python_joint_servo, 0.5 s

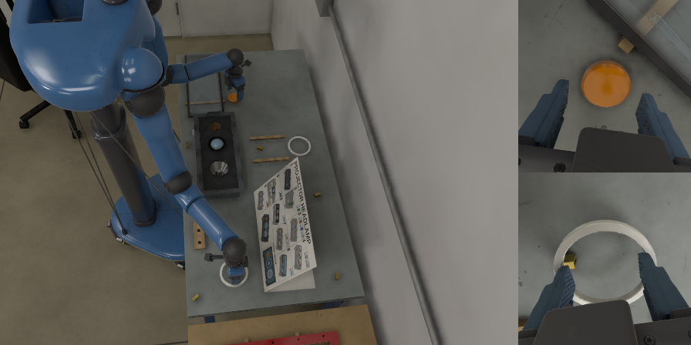R joints 58 10 87 0 -97 -58, 304 -575 60, 0 -1 -100, 0 -100 1, 68. L joints 12 -5 103 1 -98 -163, 394 282 47, 0 -1 -100, -50 87 -1, 72. Torso joints 784. Base. Camera 246 -1055 1587, 11 50 -86, 99 -13 6
right.servo_j([1.011, 0.183, 1.519, -0.006, -1.698, -1.009])
right.gripper.move(0.068)
left.servo_j([0.218, -0.096, 1.803, 0.011, -1.713, -2.838])
left.gripper.move(0.072)
torso.move(0.784)
base.move(0.000, 0.000, 0.000)

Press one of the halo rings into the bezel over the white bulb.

right.servo_j([0.793, -0.052, 1.878, 0.001, -1.823, -0.791])
right.gripper.move(0.080)
